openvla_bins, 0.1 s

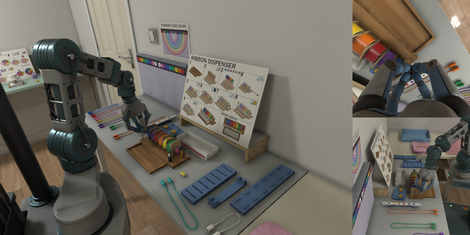R -165 48 1071, 19 77 61, -61 -40 69, 13, tips 0 -16 157, 16 0 156, 0 17 156, -16 0 157. Base. Camera 605, -9 -88 -46

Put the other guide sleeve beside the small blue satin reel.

128 130 129 128 128 128 15 128 128 128 128 128 128 128 128 128 128 128 128 128 128 128
